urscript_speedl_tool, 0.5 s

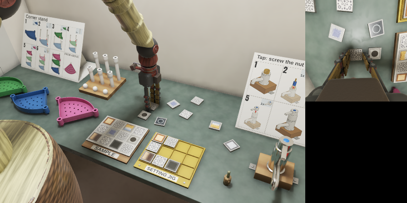R -47 748 886, 0 100 0, -53 0 -85, 44. Camera 773, -4 64 77, 100 6 0

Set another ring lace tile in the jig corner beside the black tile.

speedl(in_tool([0.012, 0.009, -0.029, -0.02, -0.01, 0.00]), a=5)
rq_move(181)
